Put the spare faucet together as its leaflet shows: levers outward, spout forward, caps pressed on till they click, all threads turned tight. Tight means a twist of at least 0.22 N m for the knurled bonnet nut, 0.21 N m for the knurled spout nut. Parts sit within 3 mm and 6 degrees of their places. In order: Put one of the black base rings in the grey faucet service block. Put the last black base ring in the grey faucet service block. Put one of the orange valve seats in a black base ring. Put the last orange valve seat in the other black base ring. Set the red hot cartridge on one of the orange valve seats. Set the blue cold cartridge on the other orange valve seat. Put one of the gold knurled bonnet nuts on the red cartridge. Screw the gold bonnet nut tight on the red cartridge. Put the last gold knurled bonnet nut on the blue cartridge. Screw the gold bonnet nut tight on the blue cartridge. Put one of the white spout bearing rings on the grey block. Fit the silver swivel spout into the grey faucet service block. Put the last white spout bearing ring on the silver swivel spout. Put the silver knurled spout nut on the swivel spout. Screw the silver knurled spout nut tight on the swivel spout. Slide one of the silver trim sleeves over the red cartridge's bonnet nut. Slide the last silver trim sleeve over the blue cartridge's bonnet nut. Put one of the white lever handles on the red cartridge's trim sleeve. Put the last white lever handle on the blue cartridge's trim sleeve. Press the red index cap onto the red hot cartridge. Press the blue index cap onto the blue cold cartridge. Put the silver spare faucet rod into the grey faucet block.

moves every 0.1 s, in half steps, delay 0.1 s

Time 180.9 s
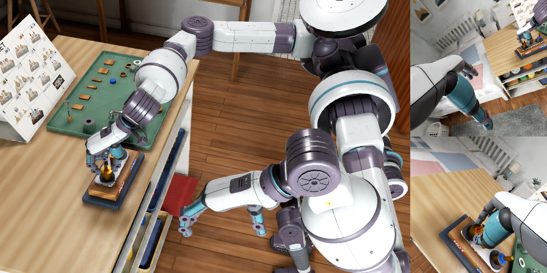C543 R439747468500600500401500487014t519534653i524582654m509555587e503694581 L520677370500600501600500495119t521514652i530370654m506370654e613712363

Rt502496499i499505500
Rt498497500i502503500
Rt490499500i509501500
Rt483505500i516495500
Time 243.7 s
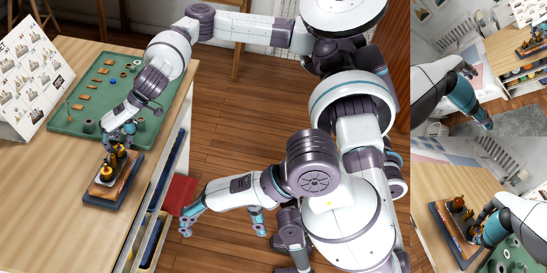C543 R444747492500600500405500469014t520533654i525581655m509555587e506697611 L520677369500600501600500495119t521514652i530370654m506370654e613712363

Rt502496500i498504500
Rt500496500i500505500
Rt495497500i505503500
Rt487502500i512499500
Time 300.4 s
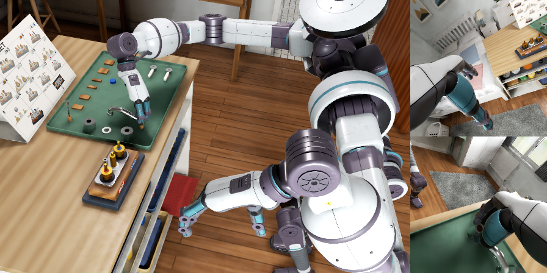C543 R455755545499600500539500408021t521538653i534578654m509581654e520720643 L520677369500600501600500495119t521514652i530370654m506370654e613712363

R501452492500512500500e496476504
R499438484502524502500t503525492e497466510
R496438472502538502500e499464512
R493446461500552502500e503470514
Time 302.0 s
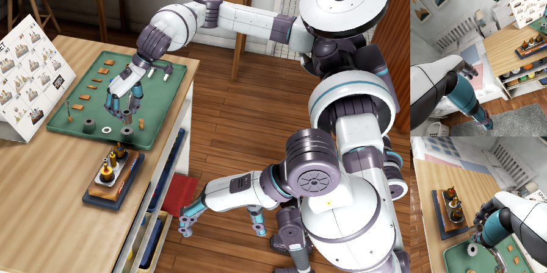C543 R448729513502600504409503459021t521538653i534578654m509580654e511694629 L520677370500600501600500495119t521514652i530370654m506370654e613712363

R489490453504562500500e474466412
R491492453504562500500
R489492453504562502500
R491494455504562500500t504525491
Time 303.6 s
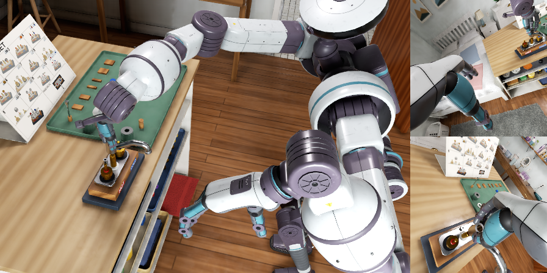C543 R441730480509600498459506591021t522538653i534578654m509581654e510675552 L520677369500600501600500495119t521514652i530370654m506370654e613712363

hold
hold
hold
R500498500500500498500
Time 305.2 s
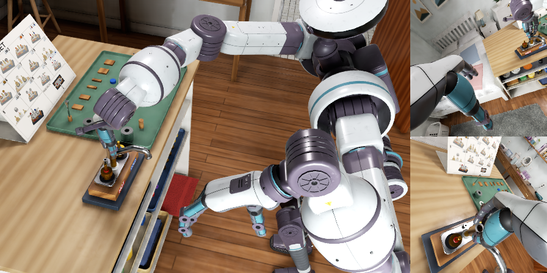C543 R442734479510599498458506591021t522538653i534578654m509581654e510678551 L520677369500600501600500495119t521514652i530370654m506370654e613712363

R500502500
R500502502
R500504502t503524492i497487496
R500498500
hold
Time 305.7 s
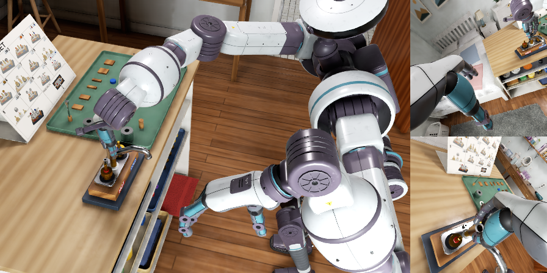C543 R442735479510599498458506591021t522538653i534578654m509580654e510678551 L520677369500600501600500495119t521514652i530370654m506370654e613712363

hold
hold
hold
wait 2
R500498500502500500500
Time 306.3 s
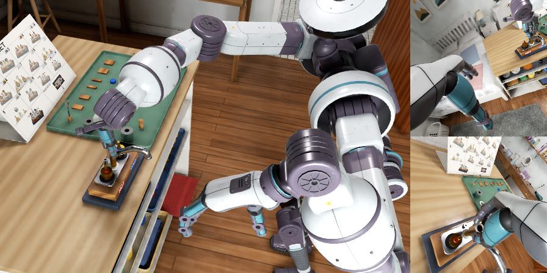C543 R442735479510599498458506591021t522538653i533578654m509580654e510678551 L520677369500600501600500495119t521514652i530370654m506370654e613712363

hold
R500496500
hold
R500498502
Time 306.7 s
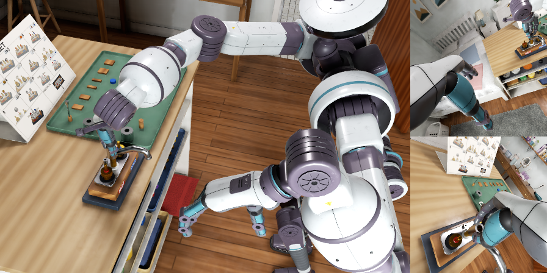C543 R442734479510599499458505591021t522538653i533578654m509580654e510678550 L520677369500600501600500495119t521514652i530370654m506370654e613712363

R500500502
R500502500
R500504500
R500506500
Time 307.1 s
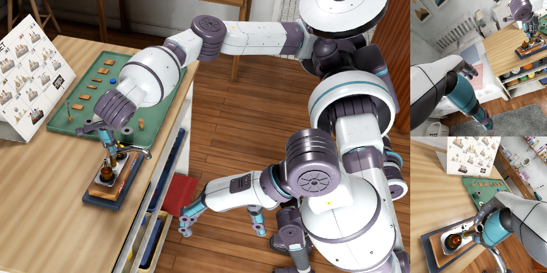C543 R442735479510599499458505591021t522538653i533578654m509580654e510679550 L520677369500600501600500495119t521514652i530370654m506370654e613712363

R500498500
hold
R500500500
hold
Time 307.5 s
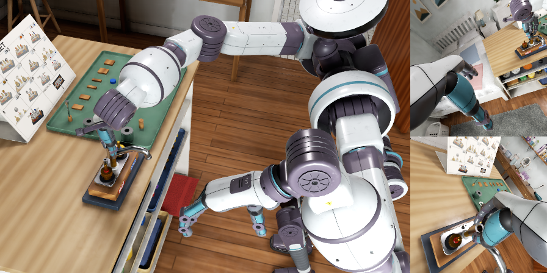C543 R442735479510599499458505591021t522538653i533578654m509580654e510679550 L520677369500600501600500495119t521514652i530370654m506370654e613712363

hold
hold
hold
R500500500500498500500
R498500502
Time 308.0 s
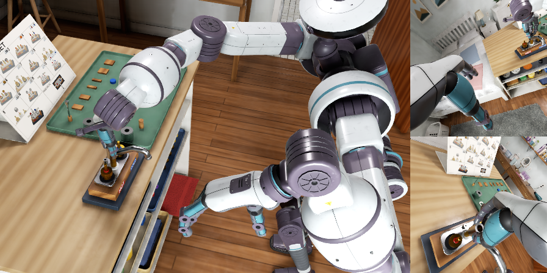C543 R441735479510600499458505591021t522538653i533578654m509580654e510679550 L520677369500600501600500495119t521514652i530370654m506370654e613712363

R498500502498500502500
hold
R500500498
R502502496500500498500
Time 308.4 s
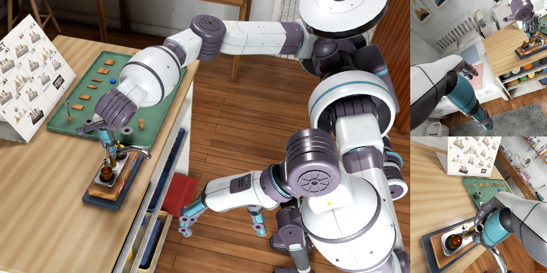C543 R441735479509600498458505591021t522538653i533578654m509580654e510679551 L520677370500600501600500495119t521514652i530370654m506370654e613712363

hold
R504502498
hold
R502500502
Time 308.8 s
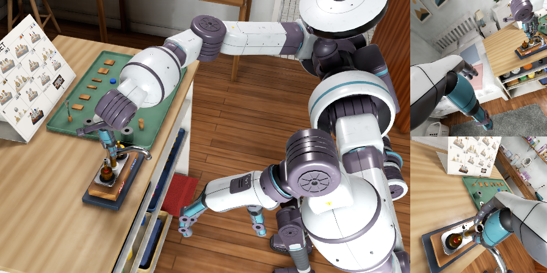C543 R442735479509600498458505591021t522538653i533578654m509580654e510679551 L520677369500600501600500495119t521514652i530370654m506370654e613712363

R500500504
hold
R498500502
R496500500
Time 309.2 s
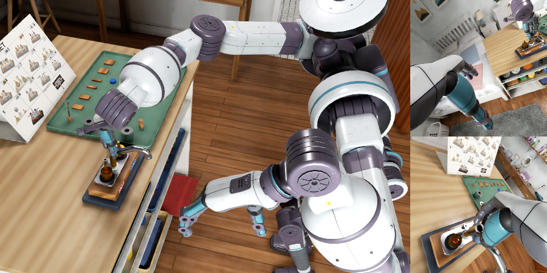C543 R442735479509600498458506591021t522538653i533578654m509580654e510679552 L520677369500600501600500495119t521514652i530370654m506370654e613712363

R498500498
Rt502524492
R502500498
hold
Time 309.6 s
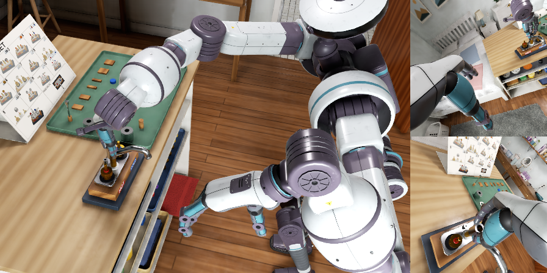C543 R441735479509600498458506591021t522538653i533578654m509580654e510679551 L520677369500600501600500495119t521514652i530370654m506370654e613712363

hold
hold
hold
R498502498
R498504498
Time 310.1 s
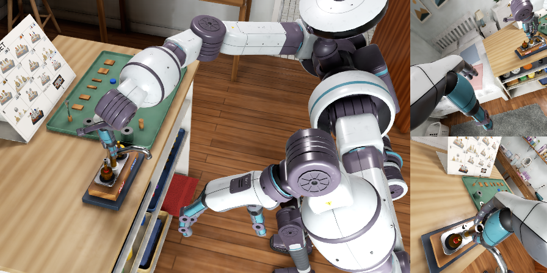C543 R441735479509600498458505591021t522538653i533578654m509580654e510679551 L520677369500600501600500495119t521514652i530370654m506370654e613712363

hold
R500506498
R500508498
R500512498
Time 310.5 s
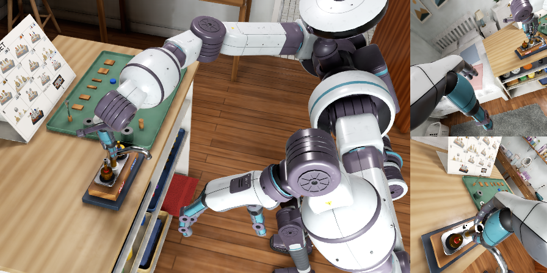C543 R441736479509600498458505591021t522538653i533578654m509580654e510680551 L520677370500600501600500495119t521514652i530370654m506370654e613712363

R500512498
R500496500
hold
hold
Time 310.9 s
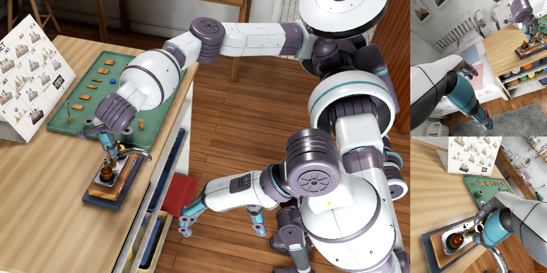C543 R441737479509600498458505591021t522538653i533578654m509580654e510680551 L520677369500600501600500495119t521514652i530370654m506370654e613712363

R500498498
hold
hold
R500500498
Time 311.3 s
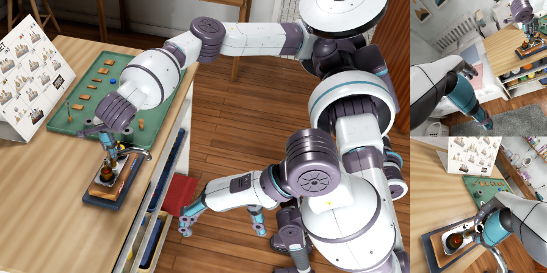C543 R441737479509600498458505591021t522538653i533578654m509580654e510680551 L520677369500600501600500495119t521514652i530370654m506370654e613712363

R500504498
R498508498
R498510498
R500512498
R500512498
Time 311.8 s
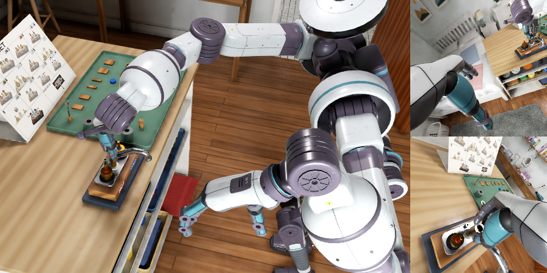C543 R441739479509600498458505591021t521538653i533578654m509581654e510681551 L520677370500600501600500495119t521514652i530370654m506370654e613712363

R498512498
R498512498
R500512498
R500512498
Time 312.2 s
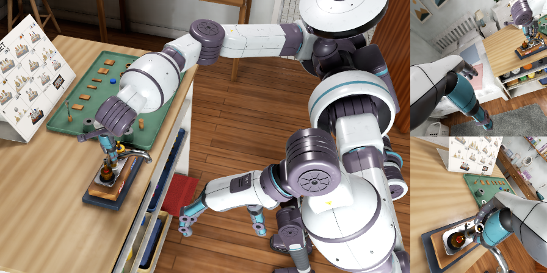C543 R441741479509600498458505591021t521538653i533578654m509581654e510683551 L520677370500600501600500495119t521514652i530370654m506370654e613712363

R498512498
R498512498
R500512498
R500510498
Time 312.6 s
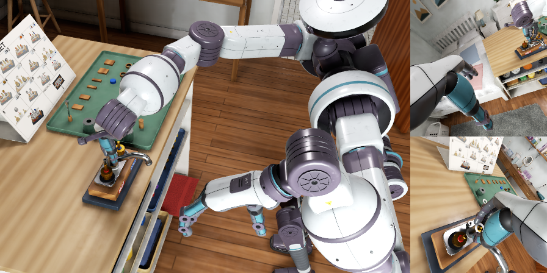C543 R441743479509600498458505591021t521538653i533578654m509581654e509684551 L520677370500600501600500495119t521514652i530370654m506370654e613712363

R498508498
R498506498
hold
R500504498
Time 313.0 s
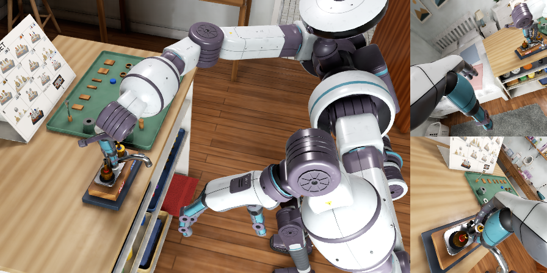C543 R441745479509600498458505591021t521538653i533578654m509581654e509685551 L520677370500600501600500495119t521514652i530370654m506370654e613712363

R500504498
R498504498
R498504498
R500504498
